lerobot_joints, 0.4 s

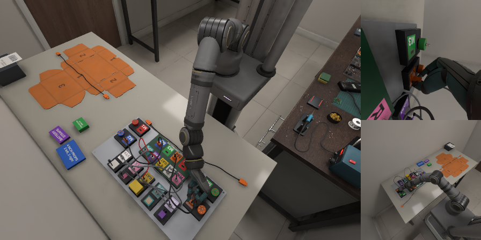R joints -10 57 12 88 -58 -28 -32, 598 273 37, 73 10 -67, -7 99 7, 3, tips 15 29 103, 13 52 105, 6 38 53. Torso joints 581. Base. Camera 748 312 696, -45 -36 -82, -67 74 5
{"j1.pos": -10.3, "j2.pos": 57.0, "j3.pos": 12.1, "j4.pos": 88.4, "j5.pos": -57.6, "j6.pos": -28.0, "j7.pos": -31.7, "grip.pos": 4, "thumb_x.pos": 15.1, "thumb_y.pos": 28.8, "thumb_z.pos": 103.2, "index_x.pos": 12.9, "index_y.pos": 51.7, "index_z.pos": 105.2, "middle_x.pos": 5.6, "middle_y.pos": 37.9, "middle_z.pos": 52.6, "t1.pos": 580.5, "forward.pos": 0.0, "left.pos": 0.0, "turn_left.pos": 0.0}

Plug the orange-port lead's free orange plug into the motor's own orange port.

{"j1.pos": -8.9, "j2.pos": 59.1, "j3.pos": 12.5, "j4.pos": 87.9, "j5.pos": -57.8, "j6.pos": -31.4, "j7.pos": -31.5, "grip.pos": 0, "thumb_x.pos": 21.3, "thumb_y.pos": 52.5, "thumb_z.pos": 92.6, "index_x.pos": 17.8, "index_y.pos": 25.3, "index_z.pos": 92.3, "middle_x.pos": 5.6, "middle_y.pos": 37.9, "middle_z.pos": 52.6, "t1.pos": 580.0, "forward.pos": 0.0, "left.pos": 0.2, "turn_left.pos": 0.0}
